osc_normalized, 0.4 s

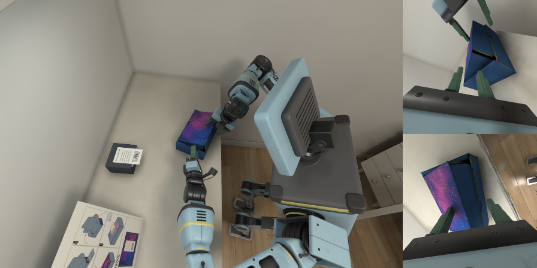R 465 -143 116, 34 -5 -94, -93 11 -34, 76. L 514 11 114, 29 -94 -20, -35 9 -93, 32. Base. Camera 448 401 863, 7 -55 -83, -95 -29 11

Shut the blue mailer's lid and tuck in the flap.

[-0.003, 0.002, -0.065, 0.006, 0.060, 0.000, -0.33, 0.058, 0.283, 0.119, -0.049, 0.015, -0.151, 0.42, 0.000, 0.000, 0.000]
